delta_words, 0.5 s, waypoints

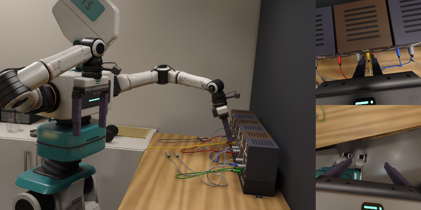R -201 308 1207, 0 100 0, -44 0 -90, 128. L 368 457 1735, 34 94 -3, -10 0 -100, 21. Base. Camera 552, 1 18 98, 100 -6 0

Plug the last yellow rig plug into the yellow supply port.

R left 1 L left 94 up 51 near 18 tipnear 1 ccw 31 tipleft 4 B500500500
